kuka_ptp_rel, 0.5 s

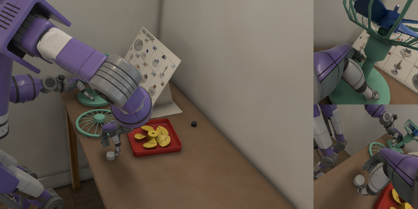R joints 68 91 -98 116 121 -29 -95, 233 -305 47, 0 0 -100, 13 99 0, 48, tips 15 15 125, 24 78 125, 7 79 125, -10 40 66. L joints 6 1 -9 99 37 -12 22, 461 51 41, 51 -71 -49, -86 -48 -19, 96, tips 18 7 123, 21 -106 124, 4 -106 125, -12 -107 121. Torso joints 453. Base. Camera -382 -994 822, 66 53 -53, 66 -75 7

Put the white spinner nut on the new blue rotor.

R: PTP_REL {A1 -3.23, A2 -3.44, A3 -2.07, A4 -2.94, A5 4.69, A6 8.73, A7 -0.99}
R: GRIP(29.6)
R: SET_thumb({thumb_x 0.1, thumb_y 6.4, thumb_z 0.1})
R: SET_index({index_x 0.0, index_y -6.8, index_z 0.0})
R: SET_middle({middle_x 0.0, middle_y -6.9, middle_z 0.0})
